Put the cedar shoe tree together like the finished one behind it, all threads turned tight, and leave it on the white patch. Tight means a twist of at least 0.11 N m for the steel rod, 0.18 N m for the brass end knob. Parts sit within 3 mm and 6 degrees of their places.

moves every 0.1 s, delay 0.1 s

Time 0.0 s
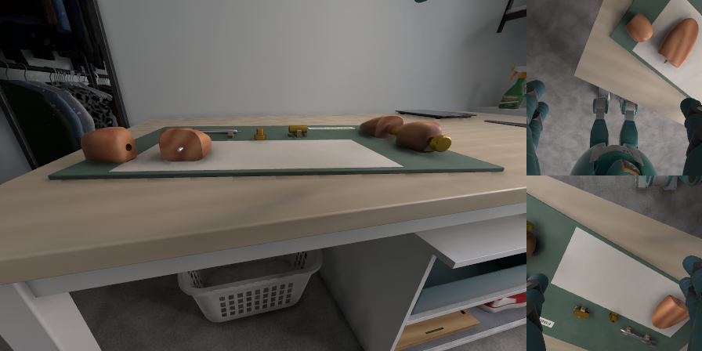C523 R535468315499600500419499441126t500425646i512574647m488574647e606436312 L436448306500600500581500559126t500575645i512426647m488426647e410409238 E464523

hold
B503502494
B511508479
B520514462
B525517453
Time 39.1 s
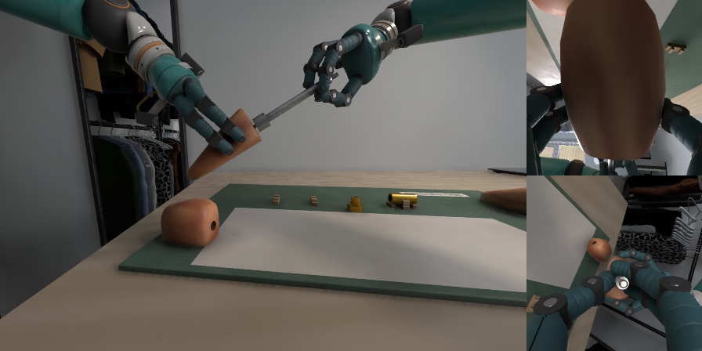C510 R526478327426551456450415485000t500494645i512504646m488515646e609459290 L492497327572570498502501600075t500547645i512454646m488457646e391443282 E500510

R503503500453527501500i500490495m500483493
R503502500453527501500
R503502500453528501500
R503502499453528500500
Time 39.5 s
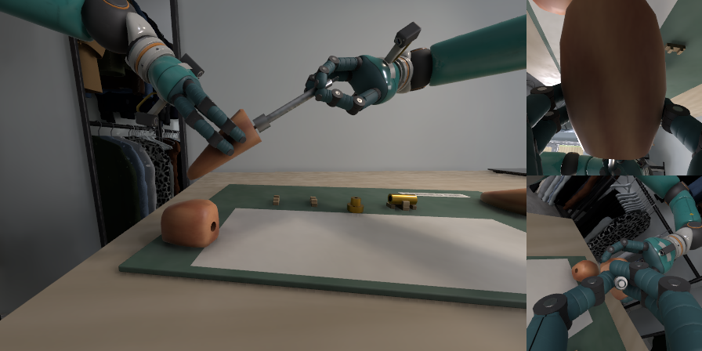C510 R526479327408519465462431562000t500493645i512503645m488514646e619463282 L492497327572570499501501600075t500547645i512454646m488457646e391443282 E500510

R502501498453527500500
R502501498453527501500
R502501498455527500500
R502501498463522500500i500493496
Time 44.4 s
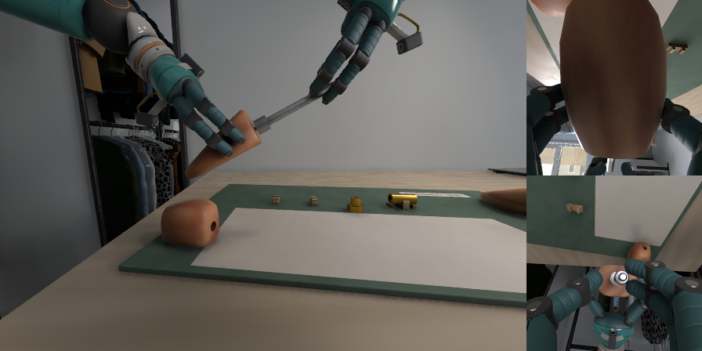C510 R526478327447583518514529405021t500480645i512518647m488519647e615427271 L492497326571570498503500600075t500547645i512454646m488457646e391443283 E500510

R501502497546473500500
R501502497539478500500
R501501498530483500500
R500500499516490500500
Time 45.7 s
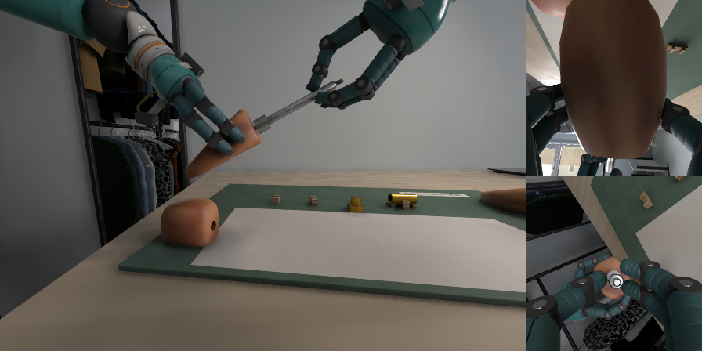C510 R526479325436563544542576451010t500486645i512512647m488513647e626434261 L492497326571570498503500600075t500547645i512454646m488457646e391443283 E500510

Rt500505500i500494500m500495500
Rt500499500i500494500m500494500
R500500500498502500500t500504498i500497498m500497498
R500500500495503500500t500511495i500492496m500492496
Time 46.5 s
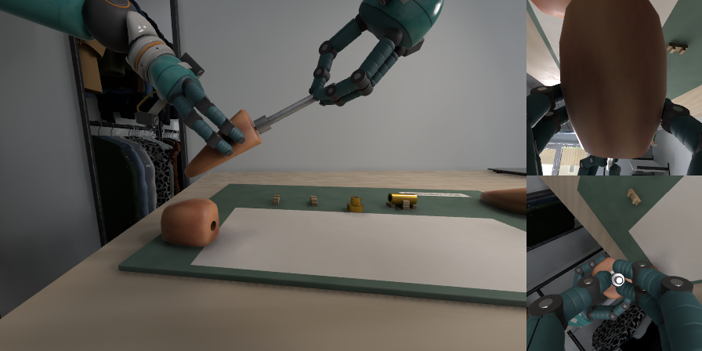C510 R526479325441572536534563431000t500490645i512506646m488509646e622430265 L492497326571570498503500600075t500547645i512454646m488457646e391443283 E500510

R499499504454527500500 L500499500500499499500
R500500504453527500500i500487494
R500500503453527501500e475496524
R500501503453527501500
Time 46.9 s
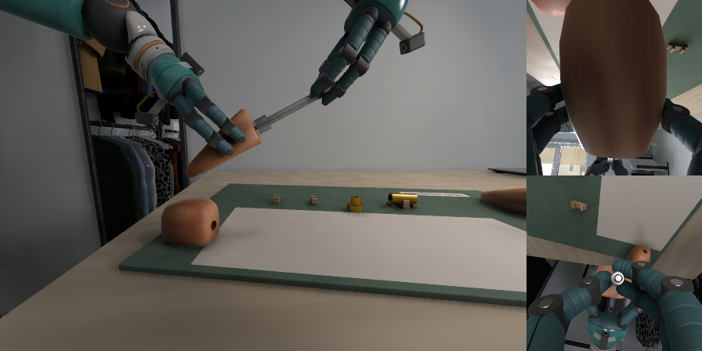C510 R526478326447585502498502400000t500490645i512506646m488509646e611426276 L492497326572570498503500600075t500547645i512454646m488457646e391443282 E500510

R500502503453527500500
R501503503454527500500
R501503503454527500500e487512517
R502504502453527500500 L500499500
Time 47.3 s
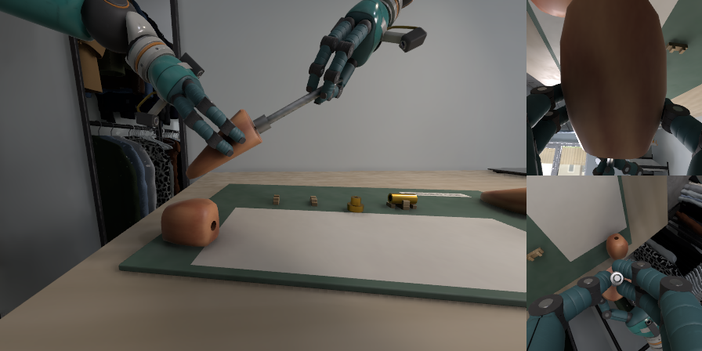C510 R526478326439573468463438431000t500490645i512506646m488509646e603431285 L492497326572570498503500600075t500547645i512454646m488457646e391443282 E500510

R502504501453527500500
R502505500453527500500
R502504500453527500500
R503504499453528500500e515511494
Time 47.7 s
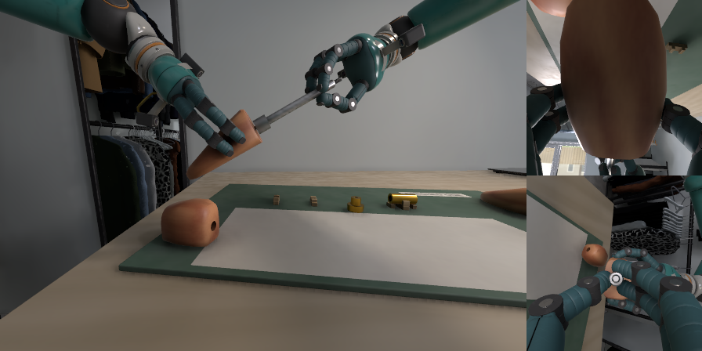C510 R526479326421542455451413505001t500490645i512506646m488510646e605439287 L492497326572570498502500600075t500547645i512454646m488457646e391443282 E500510

R502504498453527500500
R502503497452527500500
R502502497453527500500
R501502497453527500500
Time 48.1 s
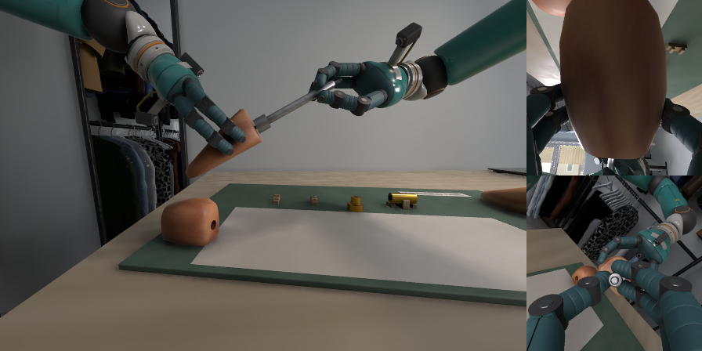C510 R526479326405513473470443577000t500490645i512506646m488510646e615442280 L492497326572570498502500600075t500547645i512454646m488457646e391443282 E500510

R501501497453526500500e522495474
R501501496453526500500
R500500496454527500500
R500499496454527501500
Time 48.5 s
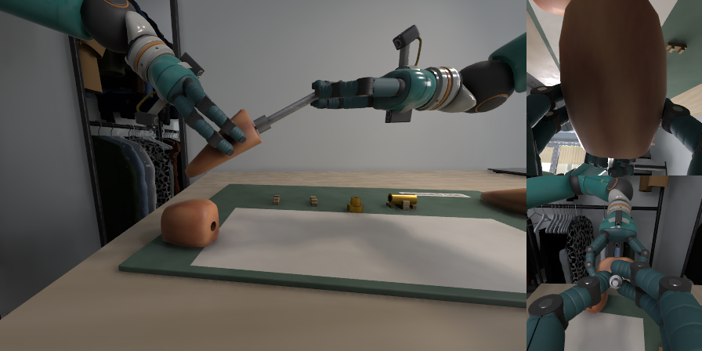C510 R526480325400504508509509599000t500490645i512505646m488510646e625440267 L492497326572570498502500600075t500547645i512454646m488457646e391443282 E500510

R500498497453527501500
R500499498454526500500
R500499498462522500500e503486482
R500499499471517500500
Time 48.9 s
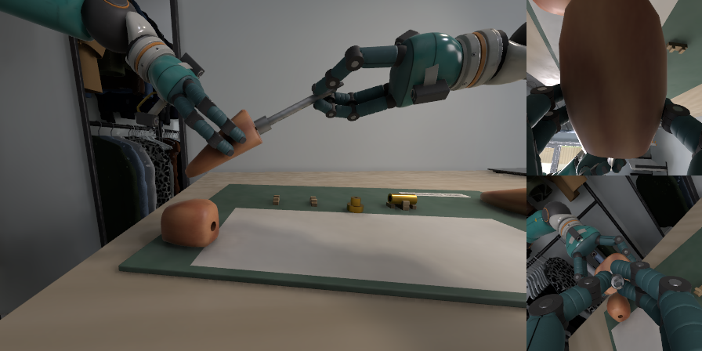C510 R526479325410519540541568561000t500491645i512505646m488510646e630437256 L492497326572570498502500600075t500547645i512454646m488457646e391443283 E500510

R500500500483510500500
hold
hold
R500499500
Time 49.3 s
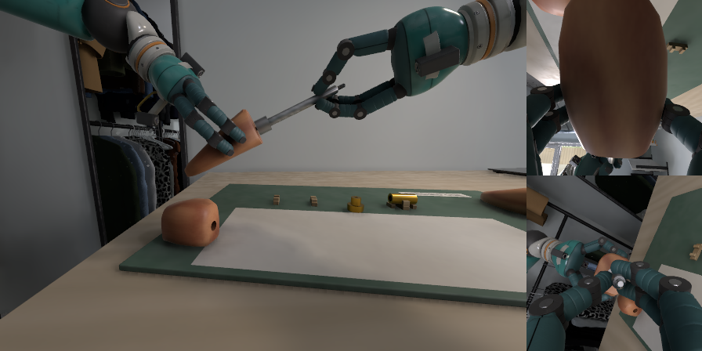C510 R526480325415527546547579540000t500491644i512505646m488509646e629435255 L492497326572570498503500600075t500547645i512454646m488457646e391443283 E500510

Rt500517492i500490495m500483493
Rt500513494i500492496m500487494
R501500500501499500500t500504498i500497499m500496498
R501500500502498500500t500499500i500501500m500501500
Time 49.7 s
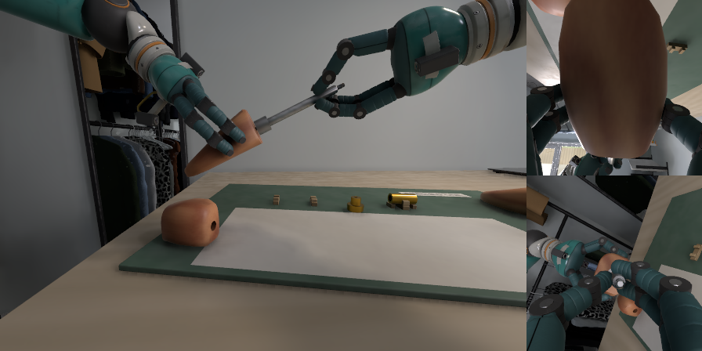C510 R526479325415527545547578541000t500491645i512506646m488509647e629434255 L492497326571570498503500600075t500547645i512454646m488457646e391443282 E500510

R500500500507496500500t500498500i500502500m500502500
R500500501514492500500t500497500i500503500m500504500e503510504
R501501503528484500500t500496500i500504500m500505500e503518510
R502502503540477500500t500491500i500512500m500509500
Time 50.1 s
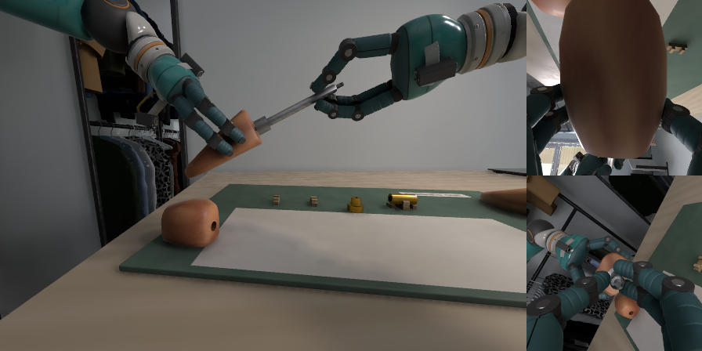C510 R526479325409518538540565564007t500487645i512508646m488513646e629437258 L492497326572570498503500600075t500547645i512454646m488457646e391443282 E500510

R501502503546473500500t500491500m500506500
R500501503548472500500i500508500
R500501503547473500500t500499500m500501500
R500500503547473500500
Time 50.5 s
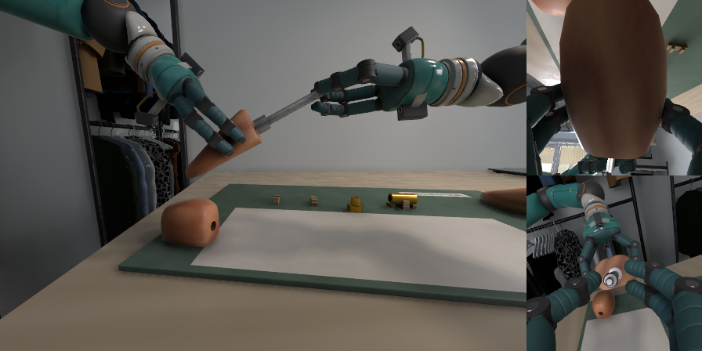C510 R527480325400504506506503600023t500478645i512518646m488519647e623441270 L492497326572570498503500600075t500547645i512454646m488457646e391443282 E500510

R499498503547472500500
R498498503547472500500e474502529
R498498502547473500500
R498498502548473500500
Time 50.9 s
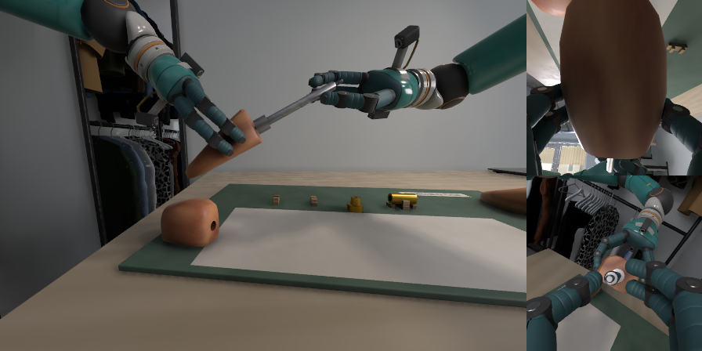C510 R526480326406516470467439572022t500480645i512519646m488519647e613443283 L492497326572570498503500600075t500547645i512454646m488457646e391443282 E500510

R499497502548473499500e478492515
R498497501548473499500
R498497500547473499500e483482505
R498497499547473499500
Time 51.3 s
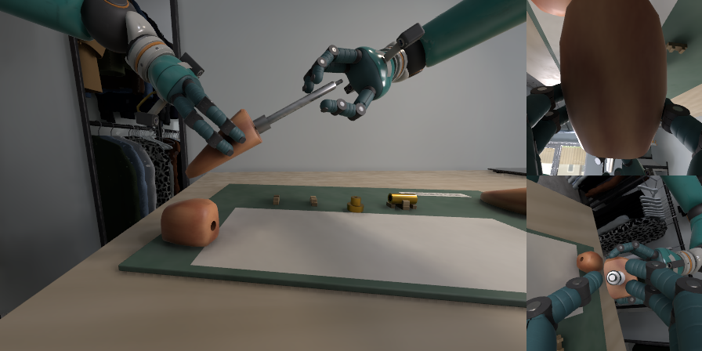C510 R526479326423546456450414497022t500480645i512519646m488519647e604438287 L492497326572570498503500600075t500547645i512454646m488457646e391443282 E500510

R498496498547473499500
R498497498548473499500
R499498498548473500500
R499498497548472499500
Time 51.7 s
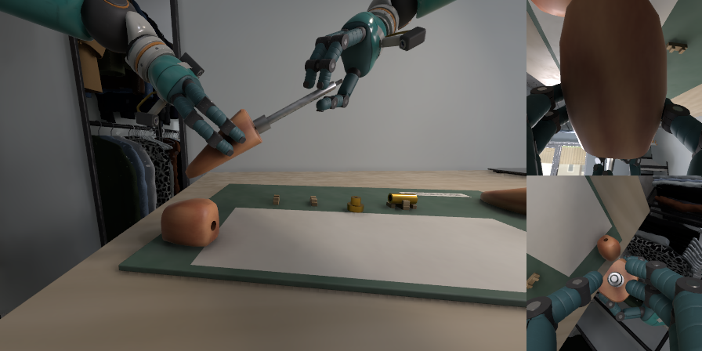C510 R526479326441575472465445424022t500480645i512519646m488519647e605431283 L492497326572570498503500600075t500547645i512454646m488457646e391443282 E500510

R500498497547473499500e516487479
R500499497547473499500
R500500496548473499500
R501500496548473499500
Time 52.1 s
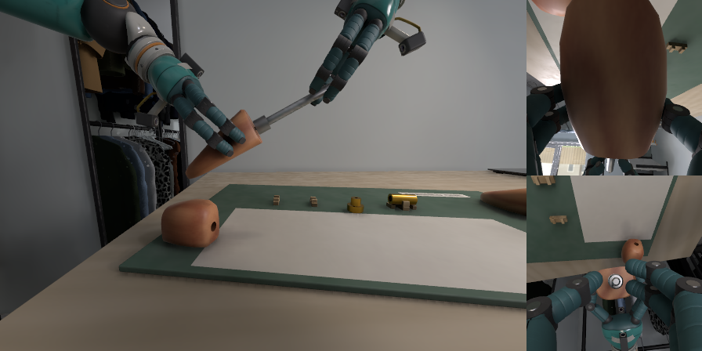C510 R526479325447585508503512401022t500480645i512519646m488519647e614428274 L492498326572570498503500600075t500547645i512454646m488457646e391444282 E500510

R501500496547472500500
R501501496545473500500e525511474
R501502497539478500500
R501501498530483500500
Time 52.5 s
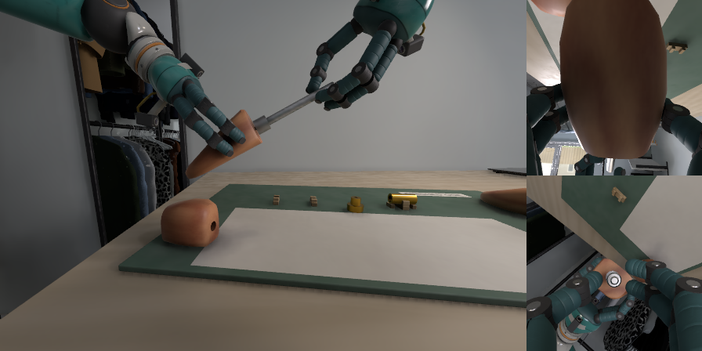C510 R526479325439569539537568437022t500480645i512519646m488519647e624432263 L492497326572570498503500600075t500547645i512454646m488457646e391443282 E500510

R501501499517490499500
hold
R499500501500500500500
hold
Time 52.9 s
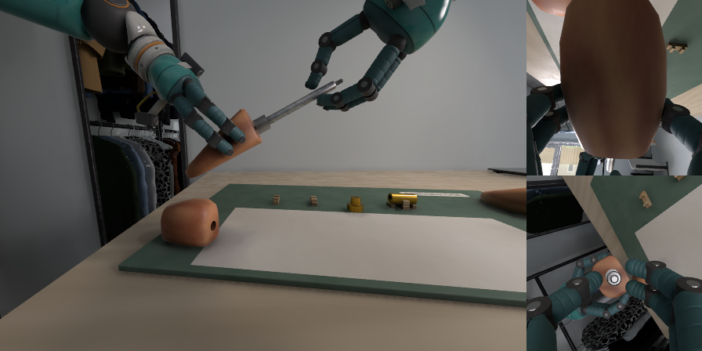C510 R526479325436564544543576452022t500480645i512519646m488519647e626434261 L492497326572570498503500600075t500547645i512454646m488457646e391443282 E500510

Rt500503500i500496500m500496500
Rt500504500i500495500m500495500
R500500501
Rt500504500i500495500m500495500
Rt500504500i500495500m500495500
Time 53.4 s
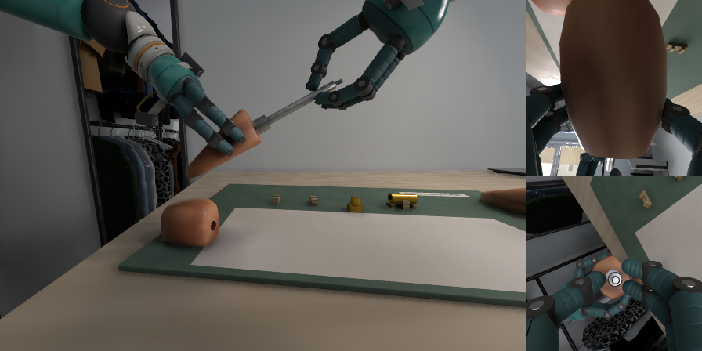C510 R526479325436564543543576451014t500484645i512514647m488514647e626434261 L492497326572570498503500600075t500547645i512454646m488457646e391443282 E500510

Ri500495500m500495500
R500500500499501500500t500504501i500495500m500495500
Rt500504501i500495500m500495500
Rt500499500i500495500m500499500
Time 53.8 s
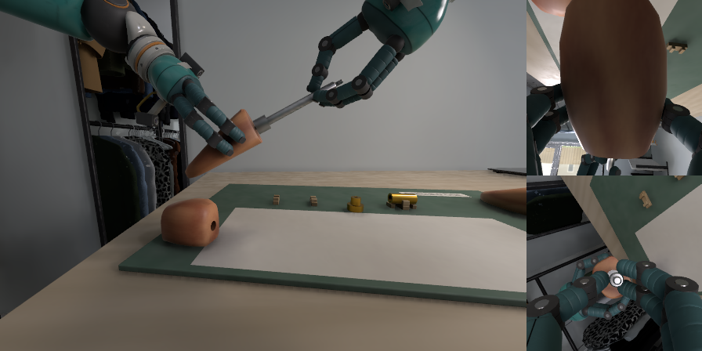C510 R526479325437564543542576450005t500487646i512509647m488510647e626434261 L492497326572570498503500600075t500547645i512454646m488457646e391443282 E500510

R500500500498501500500t500504498i500497498m500497498
R500499500495503500500t500511495i500492496m500492496
R500499500490506500500t500519491i500489494m500487494
R500499501483510500500t500514494i500491496m500490496
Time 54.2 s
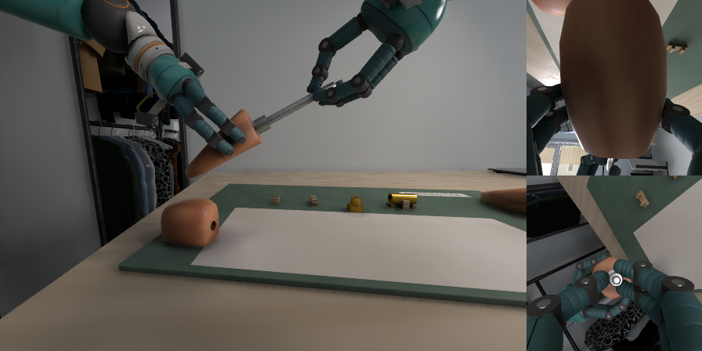C510 R526479325438566542541573445002t500489645i512507646m488508646e625433262 L492497326572570498503500600075t500547645i512454646m488457646e391443282 E500510

R499499502470517501500
R499499503459524501500t500513494i500491496m500488495e477485521 L499500500500500500500
R499499504454527500500
R499499504453527500500t500514493i500490495
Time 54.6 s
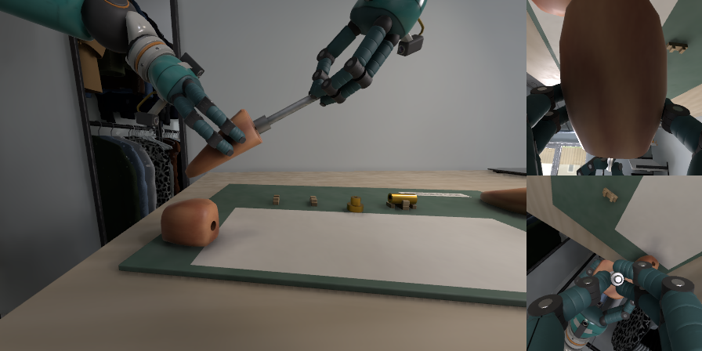C510 R526478326446581522518536409001t500489645i512507646m488509646e616428271 L492497326572570498503500600075t500547645i512454646m488457646e391443282 E500510

R500500504453527501500t500513494i500491496
R501501504454527501500t500512494m500489495e477500522 L500499500
R501502503454527500500t500514493i500490495m500487494
R501501503453527500500t500516492i500489495m500486494
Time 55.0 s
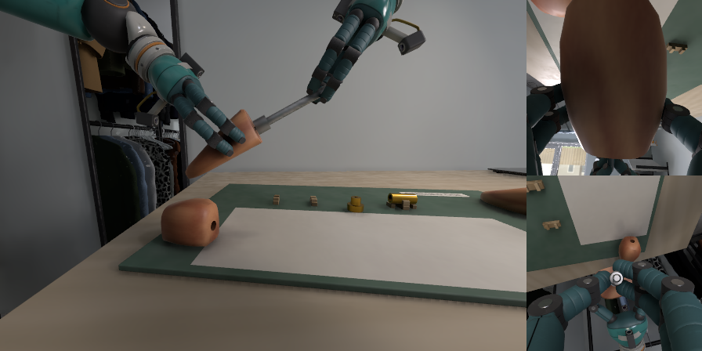C510 R526479326445583488483476405001t500489645i512507646m488509647e608428279 L492497326571570498503500600075t500547645i512454646m488457646e391443282 E500510

R501502503453527500500t500518491i500488494m500484493
R502503502453527500500
R502504501453527500500
R502504501453527501500e504515504
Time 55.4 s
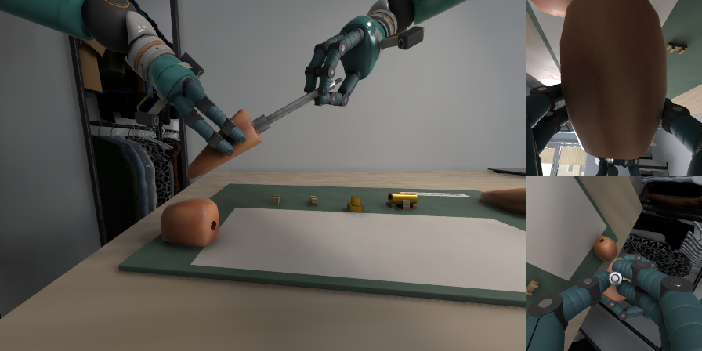C510 R526479326431559458452419465001t500490645i512506646m488509646e603436287 L492497326572570498503500600075t500547645i512454646m488457646e391443282 E500510

R502503500453527500500e510514499
R502503500453527500500
R503503498453527500500
R502502498454527500500e522505484
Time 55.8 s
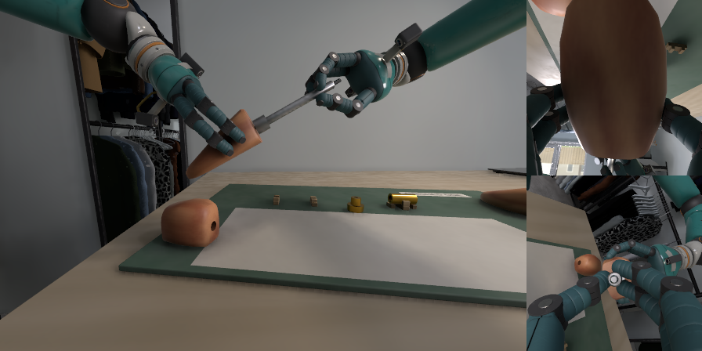C510 R526480326412526460457422545001t500490645i512506646m488509647e610442285 L492497326572570498502500600075t500547645i512454646m488457646e391443282 E500510

R502501497453527500500
R501501497453527500500
R501501497453527500500e524496472
R501500496453527500500
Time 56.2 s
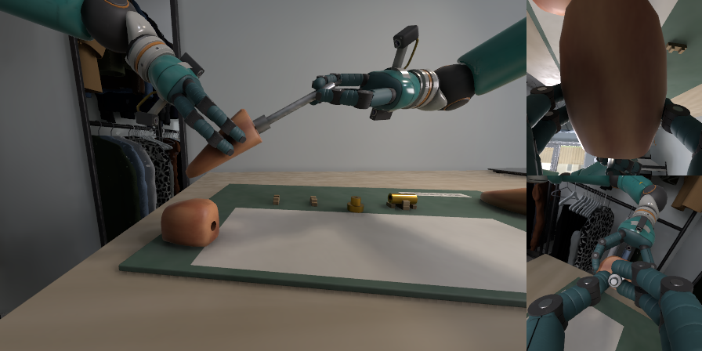C510 R526480326401506489488474596001t500490645i512506646m488509647e620442275 L492497327572570498502500600075t500547645i512454646m488457646e391443282 E500510

R500499496453527500500
R500499496454526500500
R500498497454527500500
R500498497455526500500e510491474
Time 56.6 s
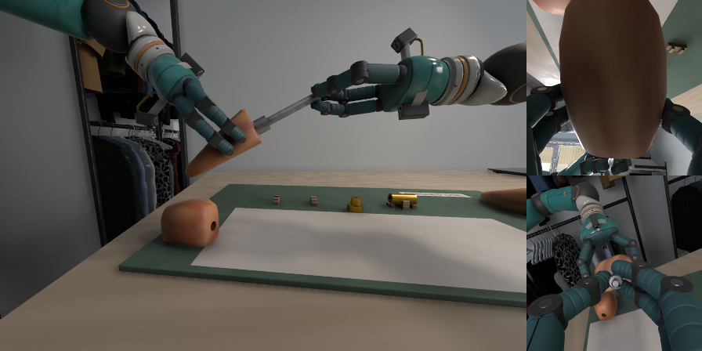C510 R526480325404509526528543586000t500490645i512505645m488509647e629440261 L492497326572570498502500600075t500547645i512454646m488457646e391443282 E500510

R499498497462522500500
R499498498470518500500
R500499499483510500500
Rt500515493i500491496
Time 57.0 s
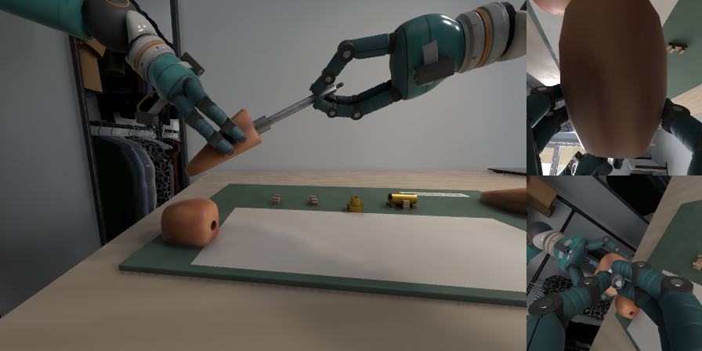C510 R526479325415527545547578542000t500490645i512506646m488509647e629434256 L492497326572570498502500600075t500547645i512454646m488457646e391443282 E500510

Rt500517491i500490495m500483492
hold
Rt500513494i500492496m500487494
Rt500504498i500497499m500496498
R500499501503499500500t500499500i500501500m500501500
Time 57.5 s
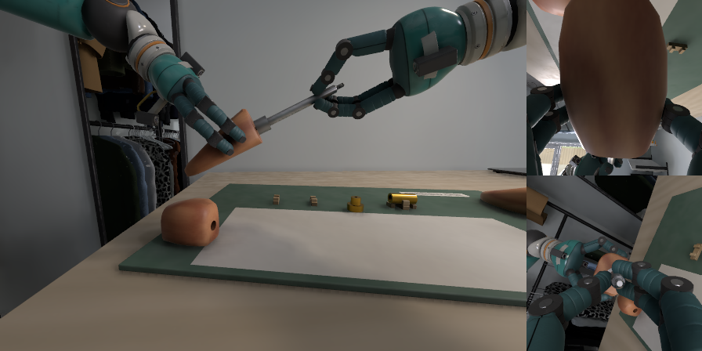C510 R526479325415528545547579540001t500490645i512506646m488509647e629434256 L492497326571570498502500600075t500547645i512454646m488457646e391443283 E500510

R500499501508496500500t500498500i500502500m500502500
R501500501515491500500t500497500i500503500m500504500
R501500502528483500500t500496500i500504500m500505500e500511510
R501501503541476500500t500492500i500510500m500509500
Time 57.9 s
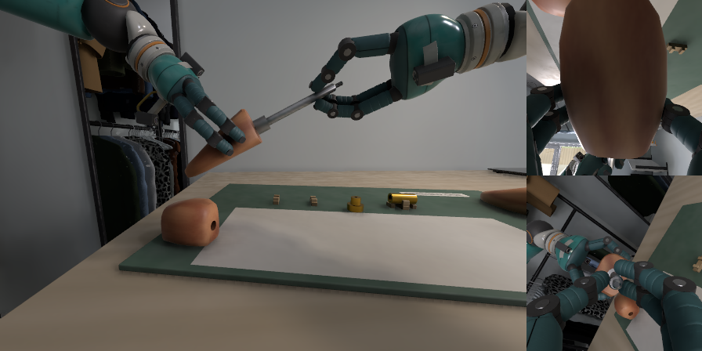C510 R526479325410518539540566564008t500486645i512509646m488512647e629436258 L492497326571570498503500600075t500547645i512454646m488457646e391443283 E500510

R501503503547473500500t500492500m500507500
R500501503547473500500t500495500m500504500
R500500503547472500500t500499500e480505533
R499500503547472500500t500501500
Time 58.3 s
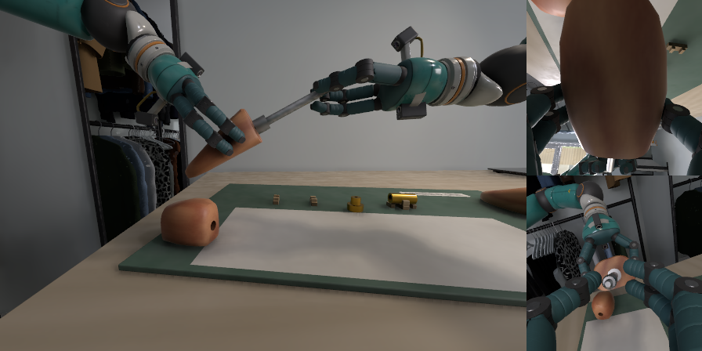C510 R526480326400504505506504600022t500479645i512518646m488518647e623440271 L492497326571570498503500600075t500547645i512454646m488457646e391443282 E500510

R499499503548472500500
R499499502547473500500e476502526
R499498502547473500500
R498497502547473500500
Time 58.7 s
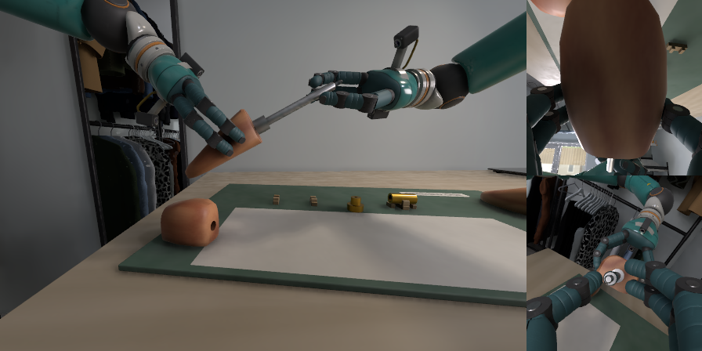C510 R526480326406516470467438571021t500480645i512518646m488518647e612442283 L492497326572570498503500600075t500547645i512454646m488457646e391443282 E500510

R498497502548473499500e477491515
R498497501548473499500
R497497500547473499500
R498497499547473499500
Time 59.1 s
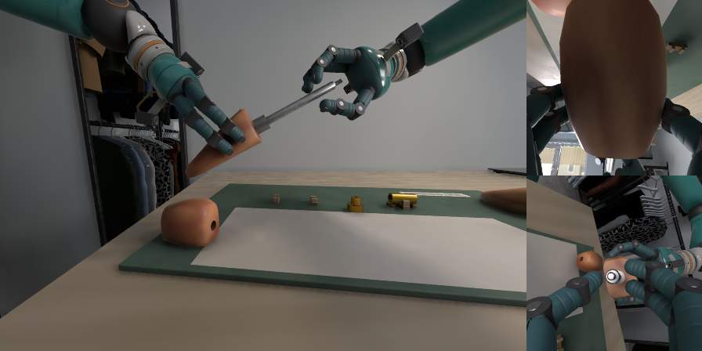C510 R526479326423547456450414497021t500480645i512518646m488518647e604437288 L492497326572570498503500600075t500547645i512454646m488457646e391443282 E500510

R498497499547473499500e495479493
R498497498547473499500
R499497498548473499500
R500498497548472500500
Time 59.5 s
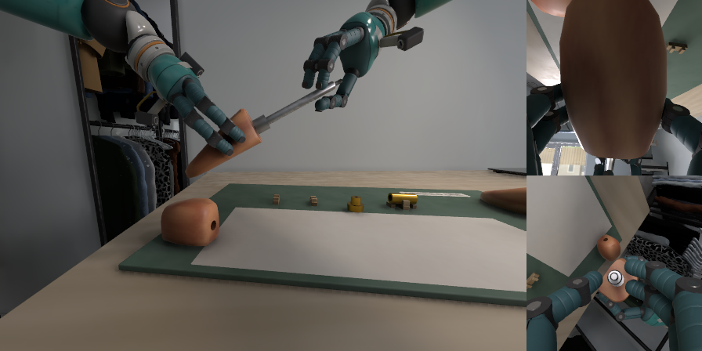C510 R526479326441576472465445424021t500480645i512518646m488518647e604429283 L492497326572570498503500600075t500547645i512454646m488457646e391443282 E500510

R500499496548472499500e517487478
R500499496547473499500
R500499496547473499500
R501500497547473500500
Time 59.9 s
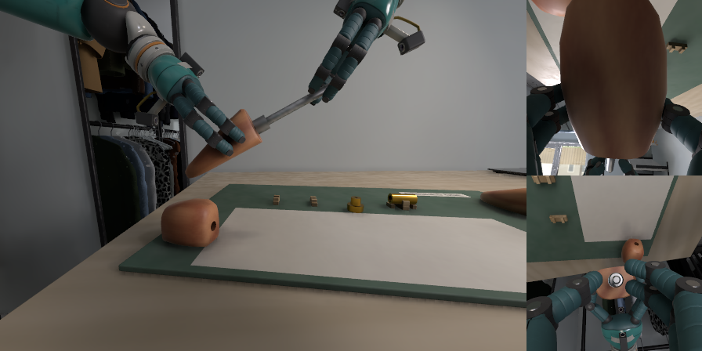C510 R526479326448585508504512401021t500480645i512518646m488518647e613426273 L492497326572570498503500600075t500547645i512454646m488457646e391443282 E500510

R501500497548473500500
R501501497546474499500e525511475
R500501497539477499500
R500501498530482500500
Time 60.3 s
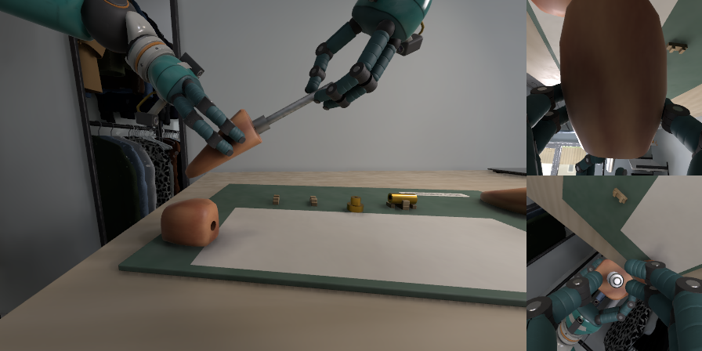C510 R526478325440569539538568437021t500480645i512518646m488518647e623431263 L492497326572570498503500600075t500547645i512454646m488457646e391443282 E500510

R501501499517490500500
hold
hold
hold
R500501500
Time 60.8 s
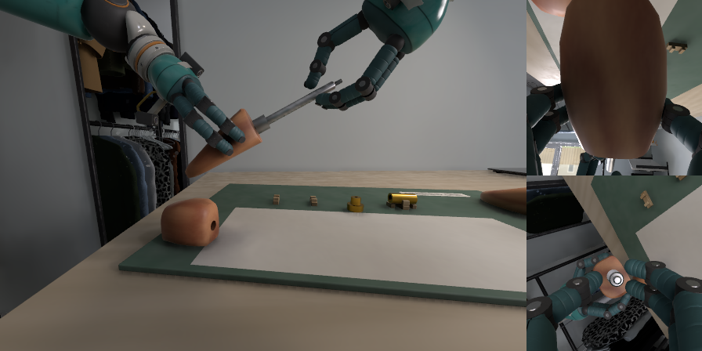C510 R526478325436563544543576452021t500480645i512518646m488518647e626433261 L492497326572570498503500600075t500547645i512454646m488457646e391443282 E500510

Rt500504500i500497500m500496500
Ri500496500m500495500
Rt500504500m500495500
Rt500504500i500496500m500495500
Rt500504500i500496500m500495500
